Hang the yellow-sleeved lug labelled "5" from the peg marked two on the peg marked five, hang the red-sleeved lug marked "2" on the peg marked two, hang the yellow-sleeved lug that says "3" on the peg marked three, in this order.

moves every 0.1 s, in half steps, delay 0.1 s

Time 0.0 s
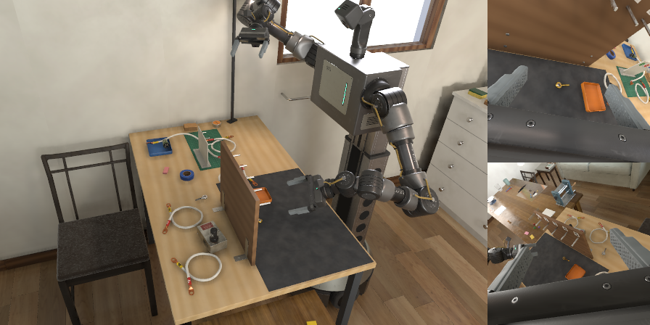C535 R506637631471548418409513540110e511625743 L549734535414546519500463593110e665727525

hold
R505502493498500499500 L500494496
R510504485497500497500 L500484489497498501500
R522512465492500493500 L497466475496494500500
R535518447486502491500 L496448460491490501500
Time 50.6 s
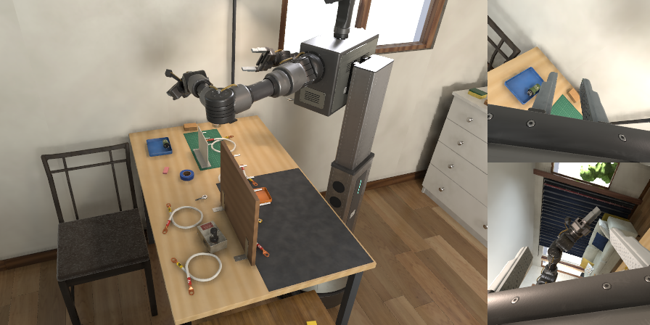C535 R509669708414486451466588534110e608726754 L426691659448550569557461572032e485653554

L497566405492464471500
L498572399492460471500
L498572397489456472500
L499572395489456472500
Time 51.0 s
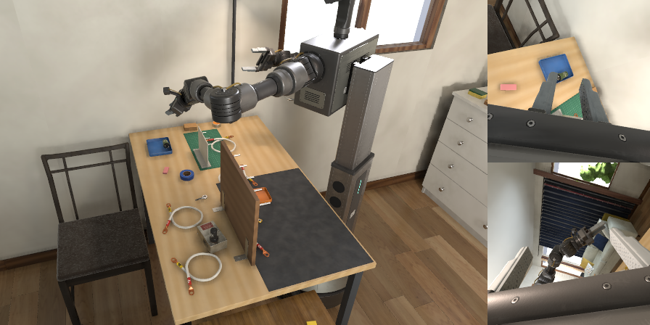C535 R509669708414486451466588534110e608726754 L425708636442566547522457587032e491648547

L500570397488456474500
L501572396486452475500
L503572396486452475500
L503572396487452478500
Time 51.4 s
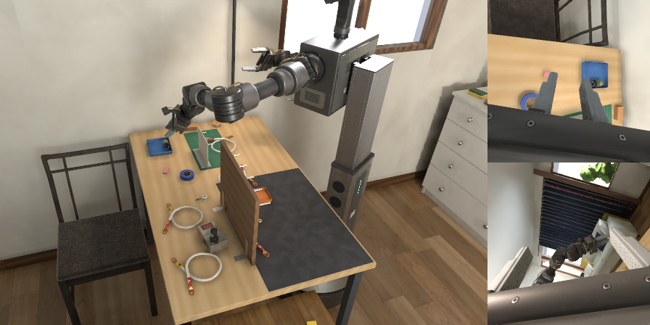C535 R509669708414486451466588534110e608726754 L426723614444580522483464592032e492648546

L503570396486452480500
L507568398484450481500
L507568396483450483500
L508568398484450485500
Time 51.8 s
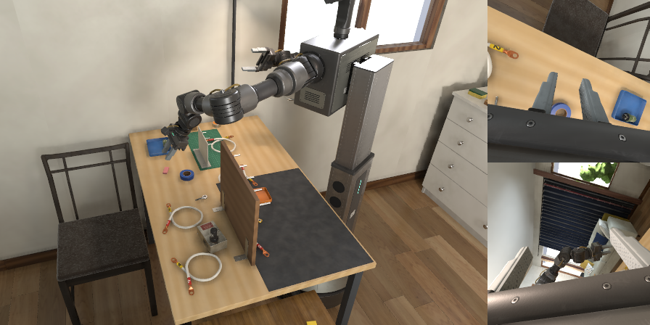C535 R509669708414486451466588534110e608726754 L427738592453588494447478582032e490651548

L511568397485450488500
L513566398485450490500
L516566395483448489500
L519564400484448492500
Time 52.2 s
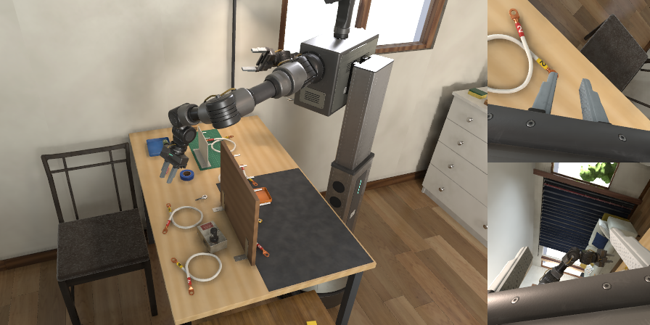C535 R509669708414486451466588534110e608726754 L429752569468590469419491558032e487658552

L521562399483448494500
L519554409484454498500
L520548420484460498500
L516534442487470499500e488530527
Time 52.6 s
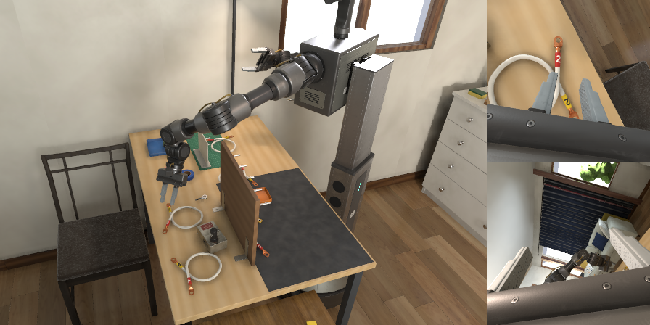C535 R509669708414486451466588534110e608726754 L434764550485586451404499527032e485667558

L510524461492480499500
L504510484
L502502494498498499500
hold
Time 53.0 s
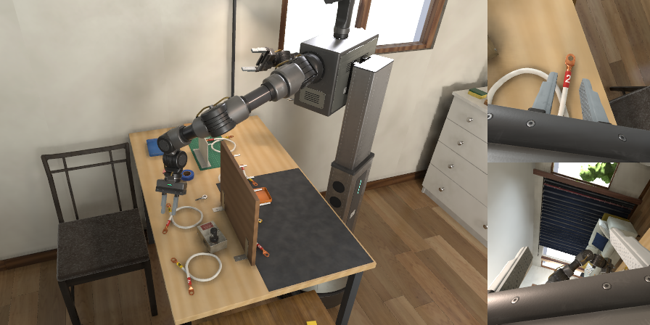C535 R509669708414486451466588534110e608726754 L435768544490584446402500518032e484670560

hold
L499506497500500500490
L497514492
L496526483
L494534481
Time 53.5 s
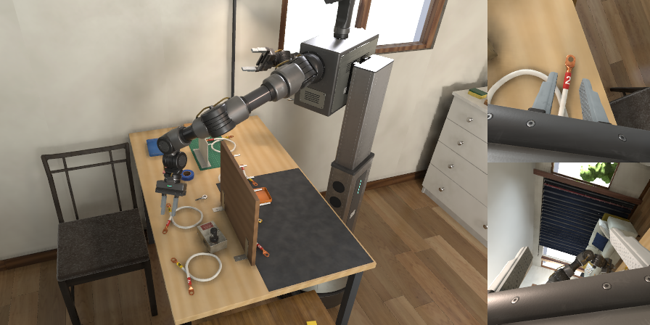C535 R509669708414486451466588534110e608726754 L435770543490584446402500518023e483672562

L496534483501500503500
L498532489
L498526493
L500520500
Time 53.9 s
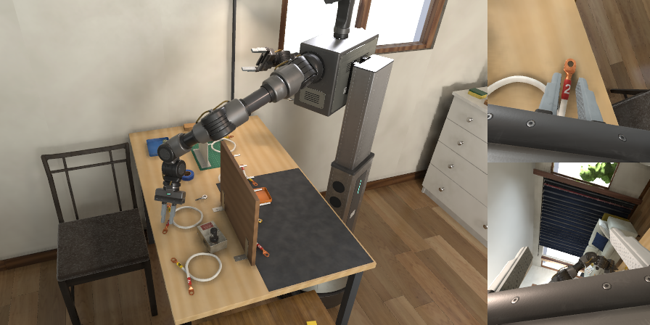C535 R509669708414486451466588534110e608726754 L434776540490584447402500518022e484675563

L500514500
L500508500
L500504500
hold
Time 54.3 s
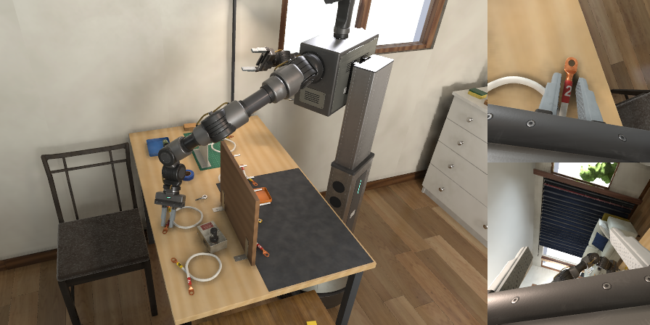C535 R509669708414486451466588534110e608726754 L434780539490584447402499518022e483678565

hold
L501502503500500500478
hold
hold
L497502501
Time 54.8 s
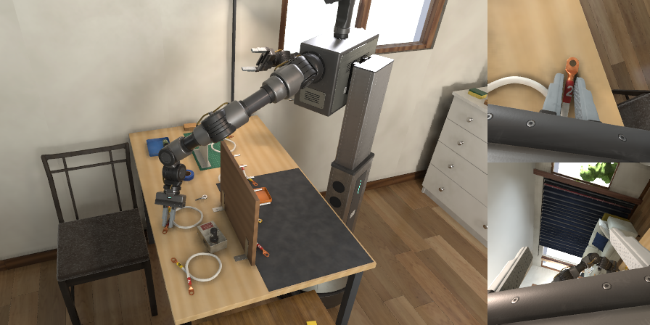C535 R509669708414486451466588534110e608726754 L434780540490584446402500518010e484678565

hold
hold
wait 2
L498500499
L498490499
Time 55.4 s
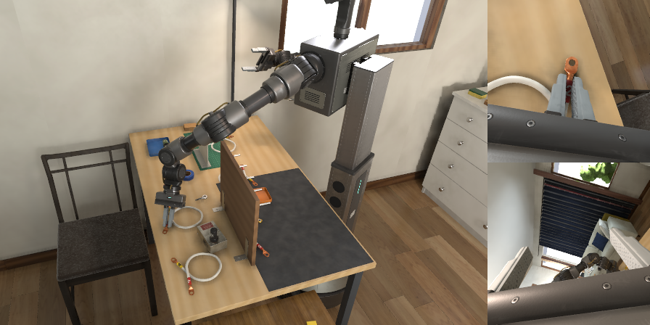C535 R509669708414486451466588534110e608726754 L434780539490584446402500518009e483678565

L500476500
L500458500
L500444500
L502450501
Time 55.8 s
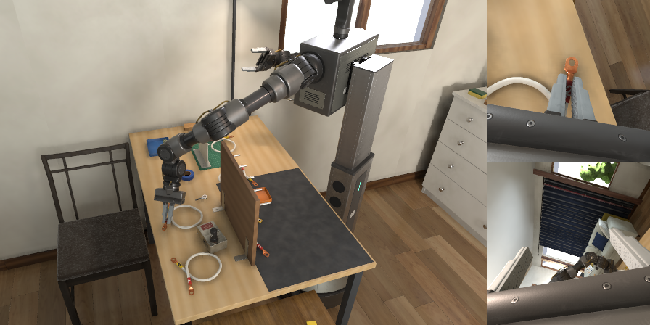C535 R509669708414486451466588534110e608726754 L434774540489584446402499518009e484675562

L502466501
L500484500
hold
hold
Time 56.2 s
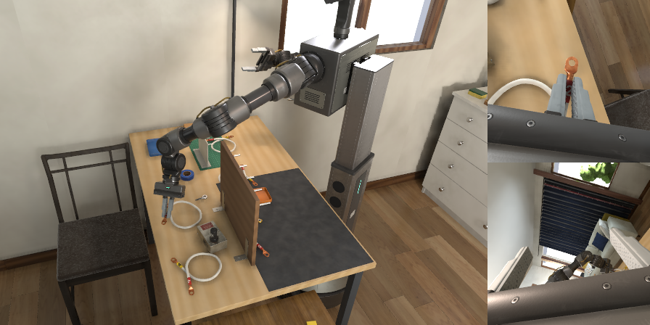C535 R509669708414486451466588534110e608726754 L434768540490584446402499518009e484669559

hold
hold
hold
L499486502504502501500
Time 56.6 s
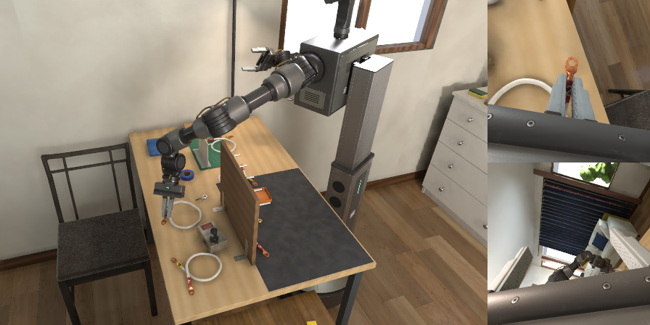C535 R509669708414486451466588534110e608726754 L434767540490584446402499518009e484669559

L496472505509506505500
L493448508517512511500
L491426514522516515500
L487406523528520517500
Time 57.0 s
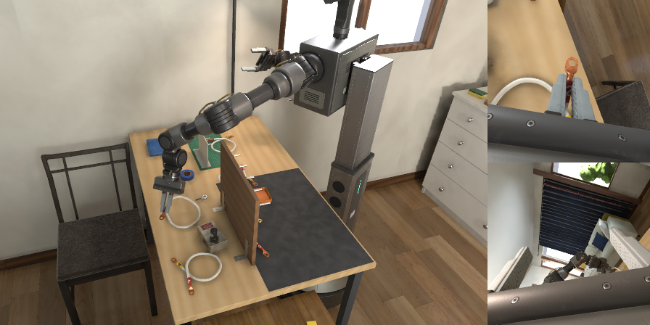C535 R508669708414486451466588534110e608726754 L432760541482587454403492524009e487663553

L485394535529524520500
R501500503 L483390545525528520500
L484394554523530519500
L483398562519532518500e551434468
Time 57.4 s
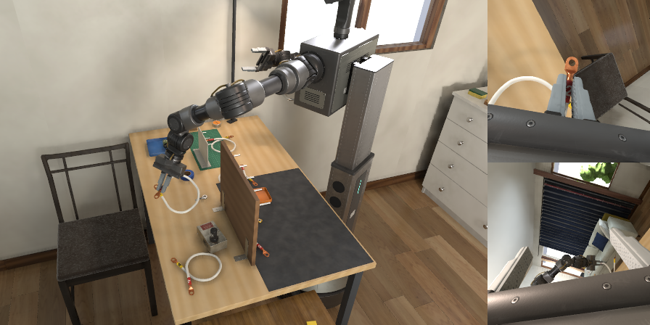C535 R509669708414486451466588534110e608726754 L429738548462589475411473538009e497642541

L485402569516534515500e543450476
L486408576512534513500e535468481
L487412580510534512500e526478487
L486414587508534512500e518482492
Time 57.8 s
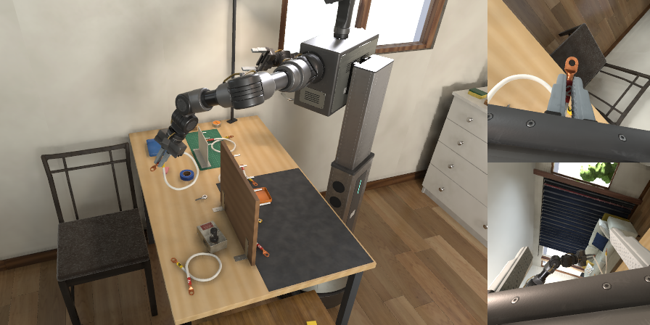C535 R509669708414486451466588534110e608726754 L425715566448585497429458556009e508630535

L488418589507532511500
L489422592507532511500
L488424594507532511500
L489426596507534509500
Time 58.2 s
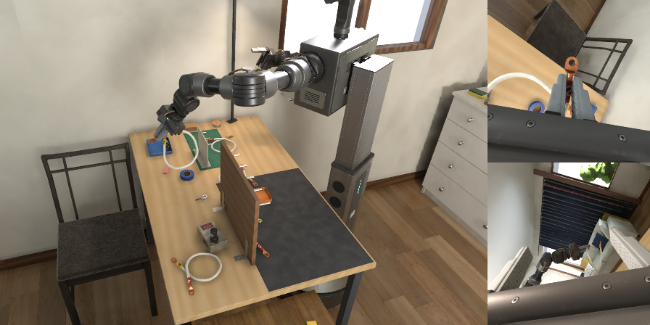C535 R509669708414486451466588534110e608726754 L423701582443581512445451568009e508628535

L491428597507532509500
L491430597509532510500
L492430600509530510500
L490430599511528511500
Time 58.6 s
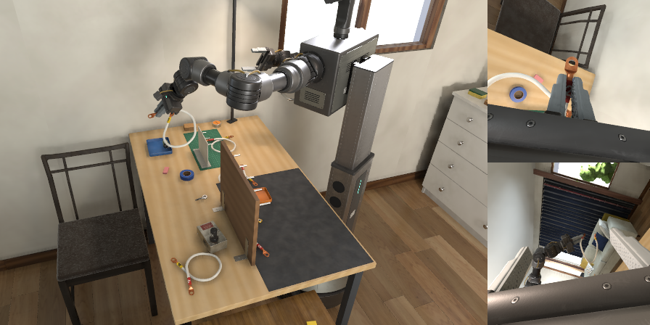C535 R509669708414486451466588534110e608726754 L421684606442575532469443576009e502633538

L492430602512528513500
L492432602516528515500
L492432600518526515500
L491428603523524519500
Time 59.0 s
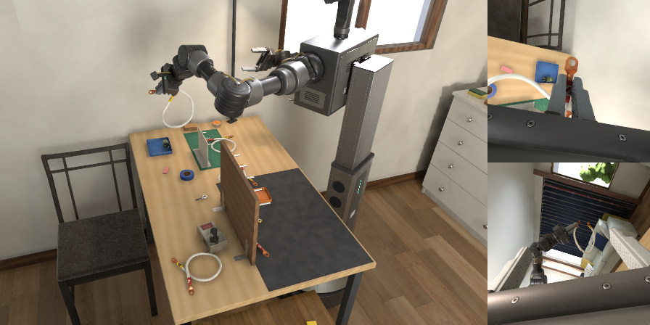C535 R509669708414486451466588534110e608726754 L419671625443566549488434574009e496639543

L492432600524520522500
L491436591524518522500
L494444577522516521500
L497458554518512515500
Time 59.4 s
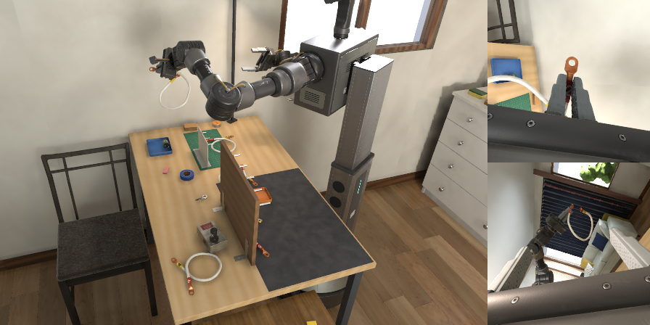C535 R509669708414486451466588534110e608726754 L416656647443545568512422562009e487648551

L498474533511506511500
L499486515
hold
L502498501
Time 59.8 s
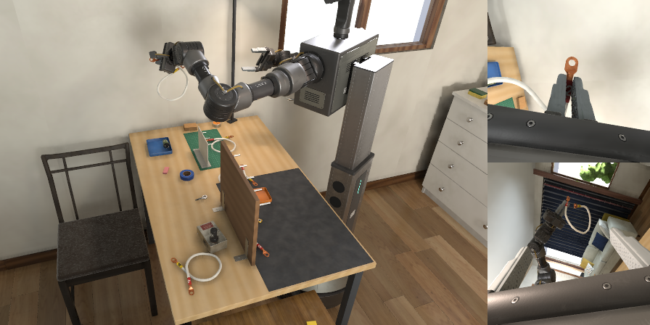C535 R509669708414486451466588534110e608726754 L416652651442539572517420557009e485649553

hold
hold
hold
hold
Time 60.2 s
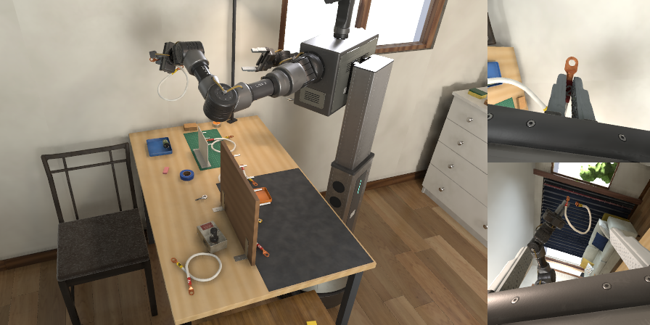C535 R509669708414486451466588534110e608726754 L416652651442539572517420557009e485649553

hold
hold
hold
hold
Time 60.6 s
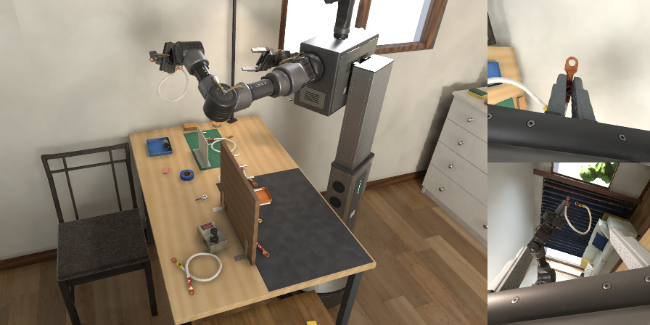C535 R509669708414486451466588534110e608726754 L416652651442539572517420557009e485649553

hold
hold
hold
hold
B499500504
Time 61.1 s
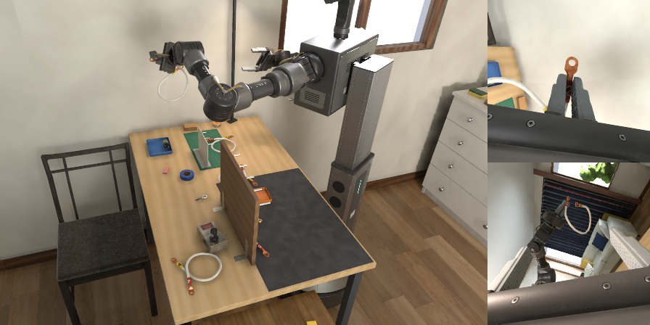C535 R509669708414486451466588534110e608726754 L416652651442539572517420557009e485649553

B497500511
B495500519
B494500526
R502498494 L503498493 B492500534
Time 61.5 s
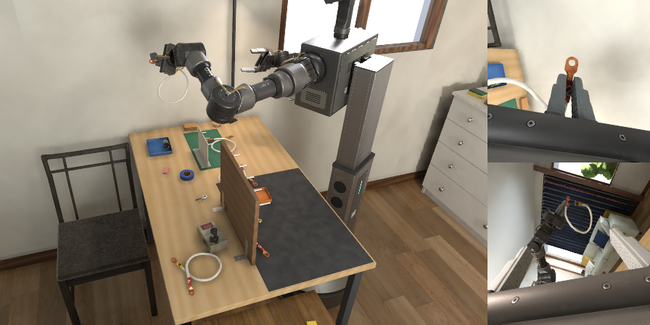C535 R507669703417486447465588532110e604726753 L417652642439539569514420558009e493649545

B490500542
B488500548
B487499555
L503498497 B486499560
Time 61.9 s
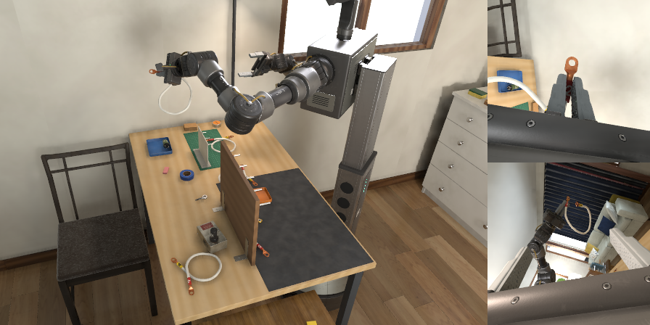C535 R505669687423486437461588528110e597726749 L423652616432539562507420559009e508649530

L503498497 B484499565
R501500498 B483499570
B483499575
B483499577
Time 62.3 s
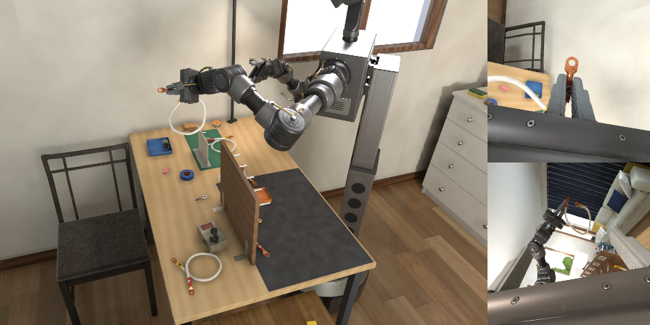C535 R507669657440486421456588518110e580726737 L444652569419539544494420560009e551649503

L502498501 B482499580
L502498501 B481498581
B481498582
B481498581
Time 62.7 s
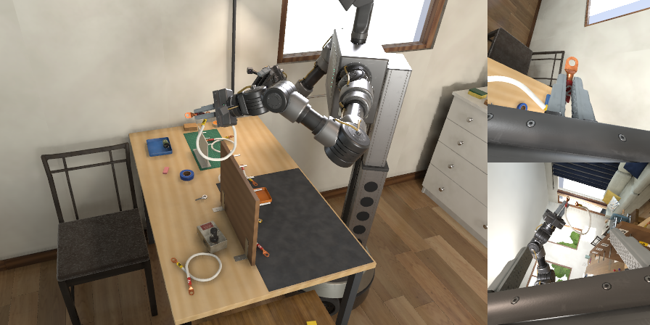C535 R516669627461486409453588507110e568726721 L476652526411539523479420556009e598649488

B482498578
B483498577
B484498573
B484498571
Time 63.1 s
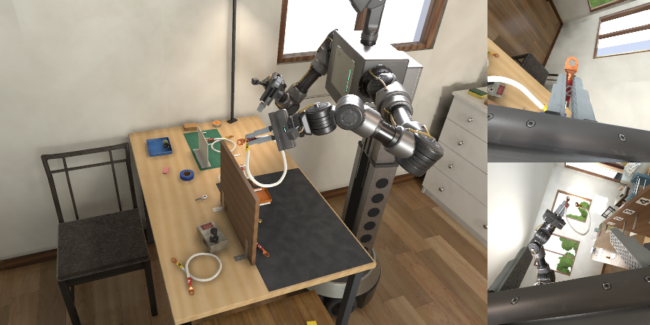C535 R533669600484486402452588495110e559726704 L518652492408539501467420550009e644649484

B485499565
R501498503 L501498503 B486499559
B488499555
L496498505 B490499548
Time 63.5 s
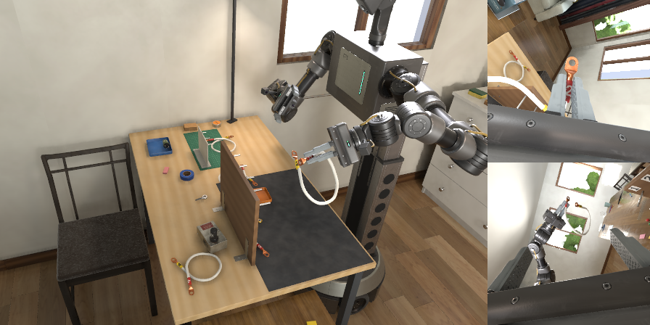C535 R548669584501486401454588487110e557726693 L552652475409539486459420543009e672649488

B491499539
B492499534
R499500504 L497498501 B495499525
B497499518
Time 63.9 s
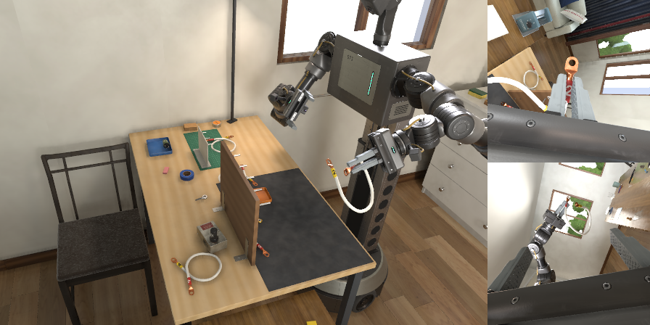C535 R561669574513486402456588481110e556726684 L578652467412539474454420538009e695649494

L493500502 B499499511
hold
hold
hold
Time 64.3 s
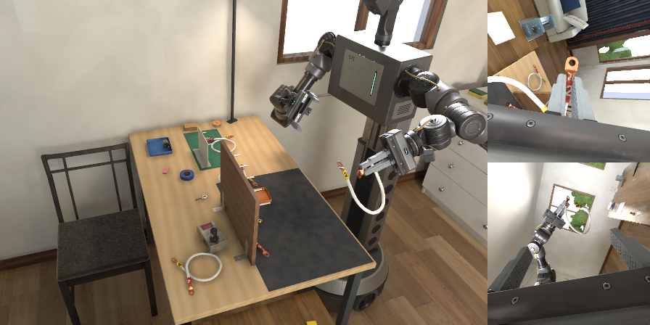C535 R563669572516486402457588480110e555726682 L583652465412539472452420536009e700650495

hold
hold
hold
hold
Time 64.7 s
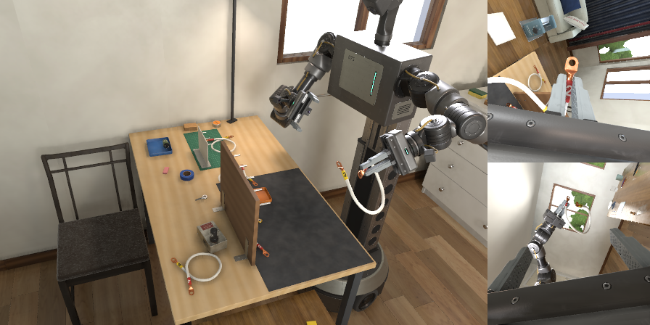C535 R564669572516486402457588480110e555726681 L584652465413539471452420536009e700649495

B500500500
hold
hold
hold
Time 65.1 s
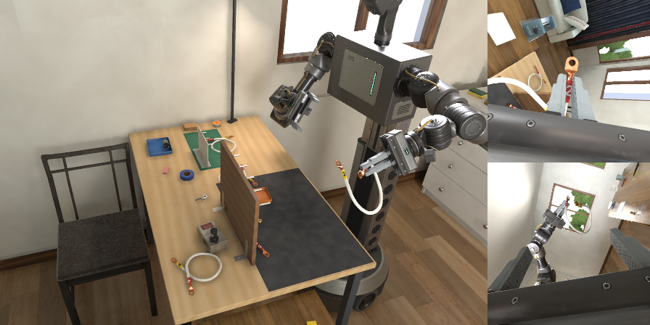C535 R564669572516486402457588480110e555726681 L584652465413539471452420536009e700649495

hold
hold
hold
hold
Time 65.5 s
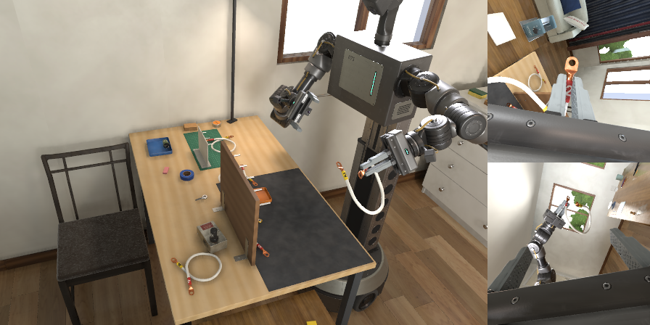C535 R564669572516486402457588480110e555726681 L584652465413539471452420536009e700649495

hold
hold
hold
L499500502
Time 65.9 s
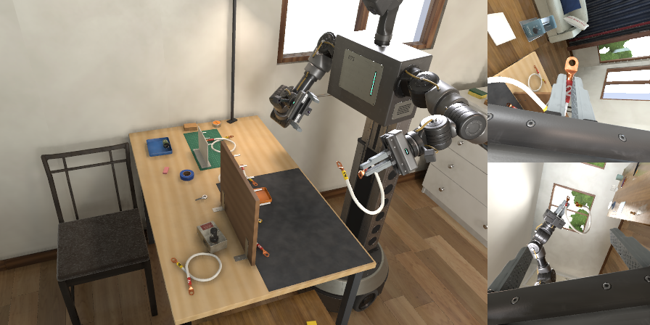C535 R564669572516486402457588480110e555726681 L584652465413539471452420536009e700649495

L493504508497502501500
L485512516495504502500
L472526530487506506500
L460540543482508508500
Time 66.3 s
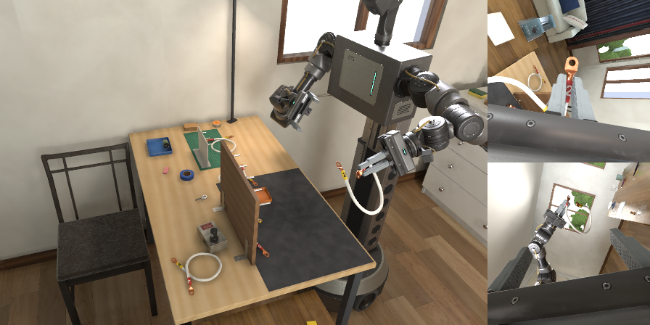C535 R564669572516486402457588480110e555726681 L582654467412537472454421539009e700651496

L450550554476512512500
L445560560474514513500
L448566564471514515500
L452570565470514517500
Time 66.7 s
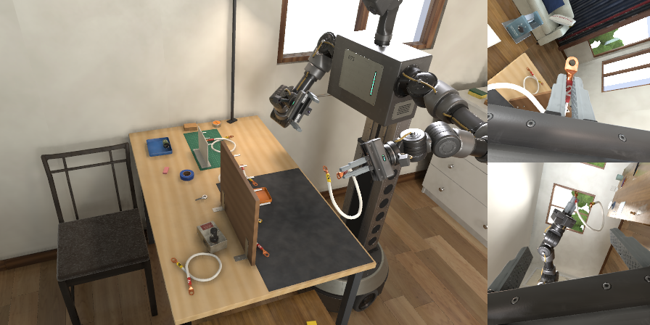C535 R564669572516486402457588480110e555726681 L572664477407527474463425555009e699656496

L457568563469510520500
L457566563470508523500
L457566563470504523500
L455562562471498525500
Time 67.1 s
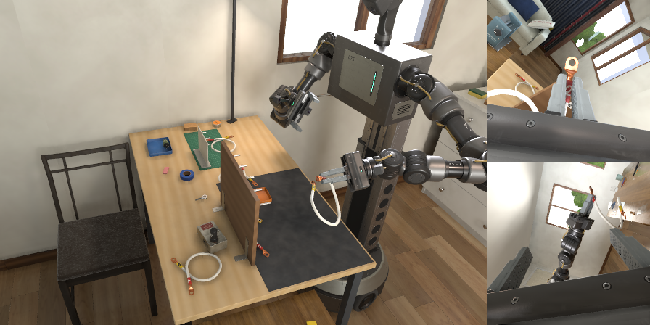C535 R564669572516486402457588480110e555726681 L562679490403509477477436573009e693675498

L451560561470494527500
L447558561470490529500
L444556562472486528500
L442556563473484526500
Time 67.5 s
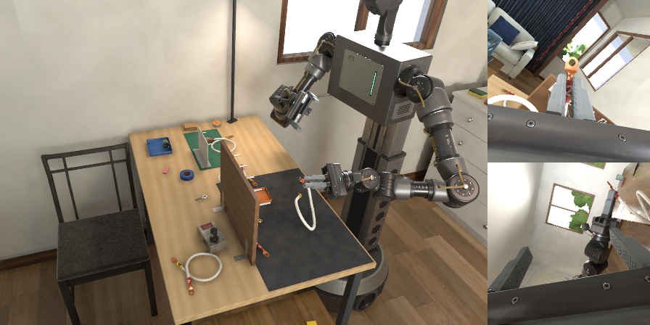C535 R564669571516486402457588480110e555726681 L551694505405482474486451586009e677710516

L442554562472482524500
L444558562469480520500
L448560559468480516500
L453564555466482511500
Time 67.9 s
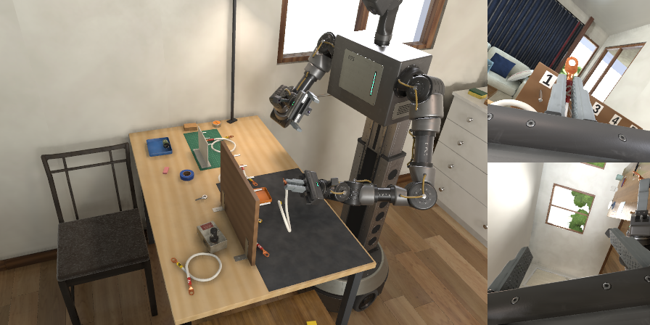C535 R564669572516486402457588480110e555726681 L538707518414461468480468593009e658727537

L461566552466484504500
L470562546468488501500
L478550536473490498500
L486540527478494496500
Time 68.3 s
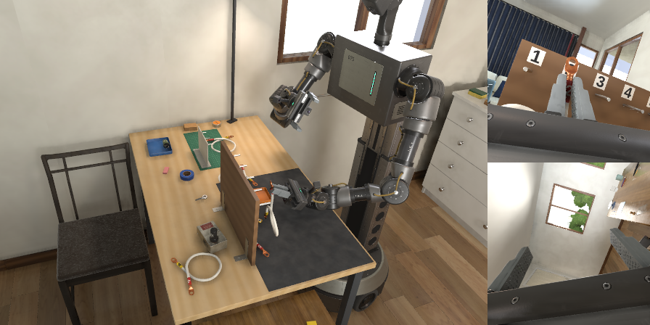C535 R564669572516486402457588480110e555726681 L531719527418451469472488595009e648731548

L492528516486496497500
L496516509493498497500
hold
hold
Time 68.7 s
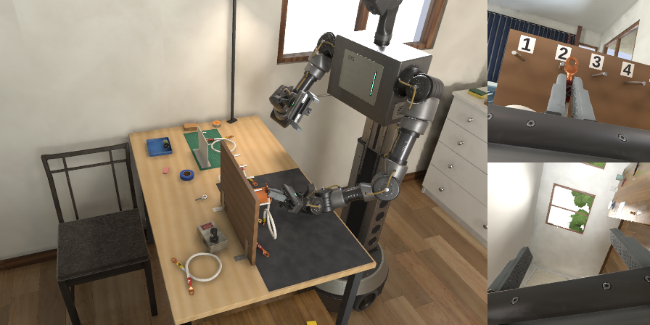C535 R564669572516486402457588480110e555726681 L529725531418450472468499595009e643731553

L500498500
hold
hold
hold
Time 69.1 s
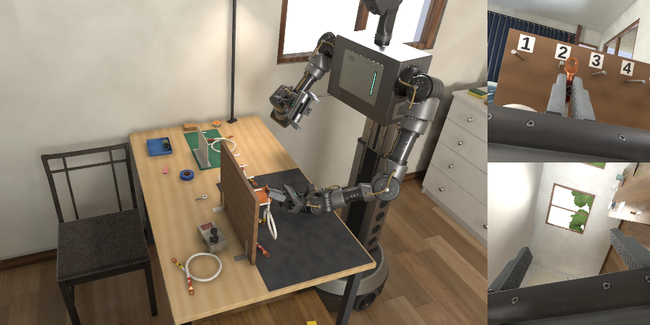C535 R564669572516486402457588480110e555726681 L529725531418450472468500595009e643731552

L500498500497500501500
hold
hold
hold
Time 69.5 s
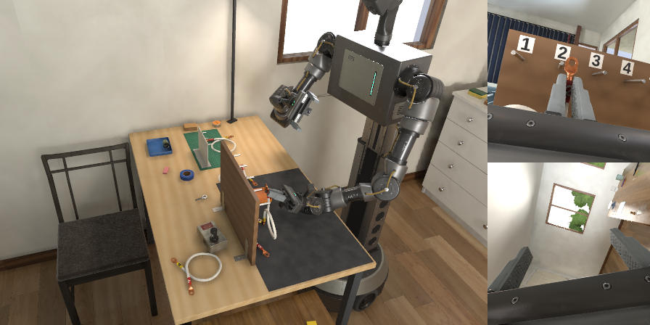C535 R564669572516486402457588480110e555726681 L529725531418449472468500595009e643731552

hold
hold
hold
hold
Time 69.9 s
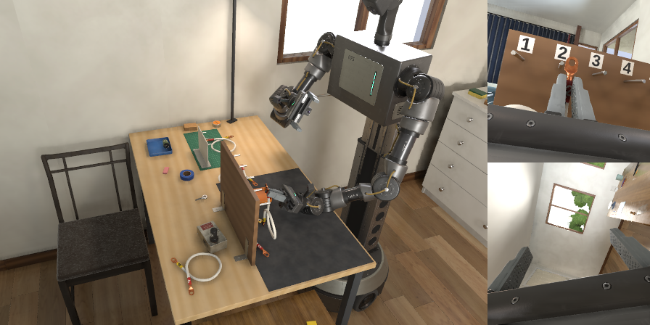C535 R564669572516486402457588480110e555726681 L529725531418449473468500595009e643731552

hold
hold
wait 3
L498500495
L495498490499498502500
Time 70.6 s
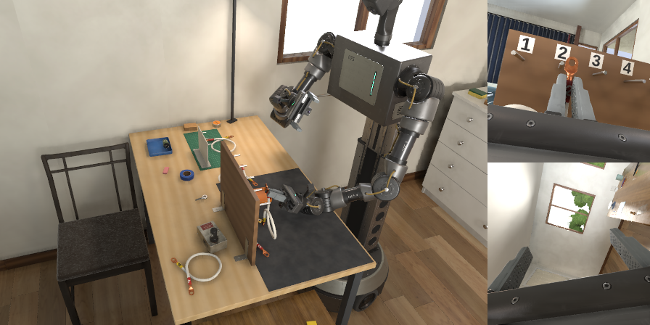C535 R564669572516486402457588480110e555726681 L529725531418449473468500595009e643731552

L492498482
L491498479499496502500
L487498484
L486498491
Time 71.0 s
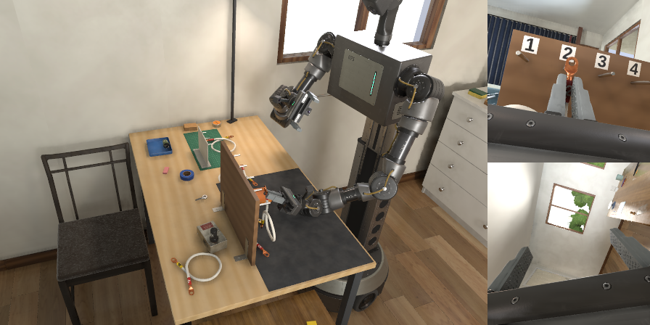C535 R564669572516486402457588480110e555726681 L527725528419449471466500594009e640730553

L485498494
L483498494
L479498492
L476500491
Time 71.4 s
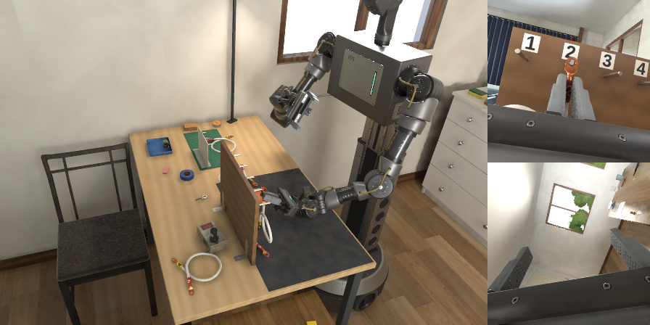C535 R564669572516486402457588480110e555726681 L523725526419448471466500594009e635729554

L469500491
L469498491
L476498491
L483500494
